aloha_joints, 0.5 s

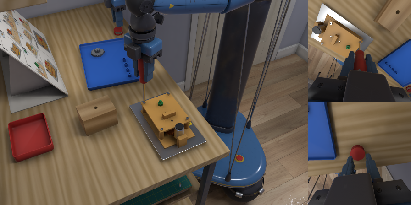R joints 101 -8 102 0 -94 -57, 20 -517 55, 0 0 -100, -69 -72 0, 30. L joints -51 39 59 0 -97 30, 446 -230 178, 1 0 -100, -34 -94 0, 27. Torso joints 841. Base. Camera 1045 14 723, -66 -23 -72, -34 94 0
[-0.885, 0.678, 1.027, -0.004, -1.701, 0.532, 0.28, 1.768, -0.138, 1.785, 0.000, -1.645, -1.002, 0.32, 0.841, 0.000, 0.000, 0.000]

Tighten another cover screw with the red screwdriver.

[-0.882, 0.680, 1.017, 0.001, -1.693, -0.594, 0.00, 1.766, -0.137, 1.785, -0.001, -1.645, -1.001, 0.32, 0.841, 0.000, 0.000, 0.000]
